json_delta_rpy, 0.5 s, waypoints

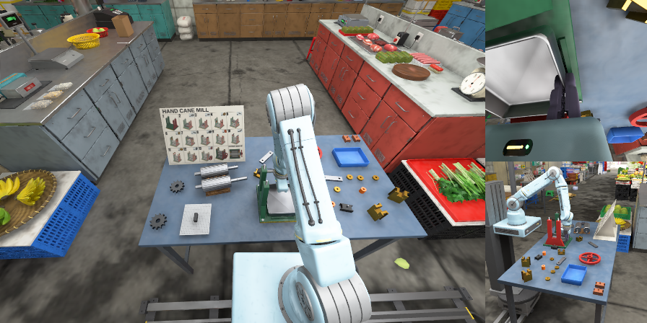R 505 14 40, 0 1 -100, 100 4 0, 3. Base. Head 0 49. Camera 18 184 779, 65 0 -76, 0 -100 0

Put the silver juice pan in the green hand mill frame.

{"arm": {"position": {"x": -0.8, "y": 0.1, "z": -3.4}, "rotation": {"roll": -0.1, "pitch": -0.4, "yaw": 0.0}, "grip": 0.23}, "base": {"forward": -0.1, "left": 0.0, "turn_left": 0.0}}
